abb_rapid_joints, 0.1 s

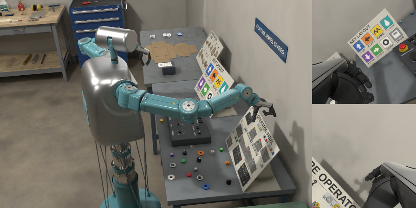R joints 82 43 -61 50 58 -58 17, 685 -445 309, 14 -2 -99, 97 -19 14, 67, tips 15 -9 124, 15 102 125, 6 43 75. L joints 96 113 -83 139 79 -64 29, 312 420 319, 0 0 -100, -100 -1 0, 8, tips 15 -35 125, 24 -58 125, 6 -59 126. Torso joints 416. Base. Camera -232 -1640 1304, 24 82 -53, 95 -31 -6
T_ROB_R: MoveAbsJ [82.1,42.6,-60.7,50.3,57.6,-57.6,16.9], vmax, fine, tool0;
T_ROB_R: g_MoveTo 67.2;
T_ROB_R: Set_thumb [15.2,-9.4,123.8];
T_ROB_R: Set_index [15.3,102.4,124.6];
T_ROB_R: Set_middle [6.0,43.2,74.6];
T_ROB_L: MoveAbsJ [96.2,113.4,-83.0,139.1,79.1,-64.2,29.2], vmax, fine, tool0;
T_ROB_L: g_MoveTo 8.5;
T_ROB_L: Set_thumb [14.8,-35.1,124.6];
T_ROB_L: Set_index [24.1,-58.4,125.2];
T_ROB_L: Set_middle [6.3,-58.8,125.7];
Set_torso [416.2];
Set_base [0.0,0.0,0.0];

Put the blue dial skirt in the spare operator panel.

T_ROB_R: MoveAbsJ [80.0,48.1,-58.0,56.3,65.5,-59.3,6.5], vmax, fine, tool0;
T_ROB_R: g_MoveTo 50.1;
T_ROB_R: Set_thumb [15.2,2.4,123.8];
T_ROB_R: Set_index [15.3,88.5,122.6];
T_ROB_R: Set_middle [5.9,42.8,74.8];
T_ROB_L: MoveAbsJ [96.2,113.4,-82.9,139.1,79.1,-64.3,29.3], vmax, fine, tool0;
T_ROB_L: g_MoveTo 8.7;
T_ROB_L: Set_thumb [14.8,-34.5,124.3];
T_ROB_L: Set_index [23.9,-59.1,126.0];
T_ROB_L: Set_middle [6.3,-59.0,125.7];
